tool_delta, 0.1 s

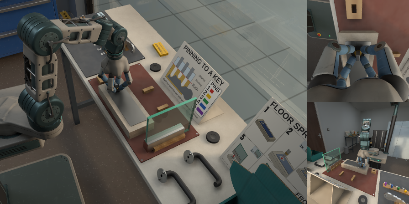R -93 915 915, 0 100 -1, 97 0 -24, 28, tips 0 -25 156, 23 0 155, 0 22 155, -22 0 156. Base. Camera 984, 5 74 67, 100 -7 0

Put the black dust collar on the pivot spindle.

R500500501500500500519t500492502i510500502m500511502r489500502 B500500500
